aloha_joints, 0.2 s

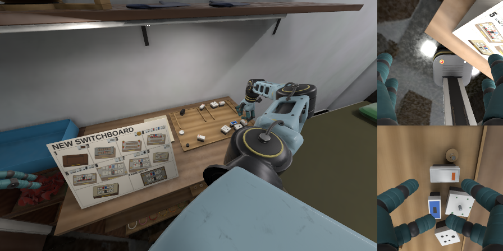R joints 88 106 -114 54 -73 69 -21, 166 -758 80, 0 0 -100, -83 55 0, 51, tips 19 -34 131, 19 33 131, -19 14 109, -19 -13 109. L joints 118 30 -115 84 -65 83 -42, 523 142 271, 0 0 -100, 0 -100 0, 112, tips 19 66 131, 19 -66 131, -19 -66 131, -19 66 131. Torso joints 703. Base. Head -54 46. Camera 100 -68 625, 40 -57 -72, -81 -58 0
[2.051, 0.520, -2.003, 1.468, -1.139, 1.449, -0.740, 1.00, 0.019, 0.066, 0.131, 0.019, -0.066, 0.131, -0.019, -0.066, 0.131, -0.019, 0.066, 0.131, 1.531, 1.843, -1.992, 0.943, -1.280, 1.212, -0.372, 0.45, 0.019, -0.034, 0.131, 0.019, 0.033, 0.131, -0.019, 0.014, 0.109, -0.019, -0.013, 0.109, 0.703, 0.000, 0.000, 0.000, -0.949, 0.799]

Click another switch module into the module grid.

[2.051, 0.520, -2.003, 1.468, -1.139, 1.449, -0.740, 1.00, 0.019, 0.066, 0.131, 0.019, -0.066, 0.131, -0.019, -0.066, 0.131, -0.019, 0.066, 0.131, 1.533, 1.852, -2.025, 0.963, -1.267, 1.174, -0.377, 0.46, 0.019, -0.035, 0.131, 0.019, 0.034, 0.131, -0.019, 0.014, 0.109, -0.019, -0.013, 0.109, 0.703, 0.000, 0.000, 0.000, -0.946, 0.799]
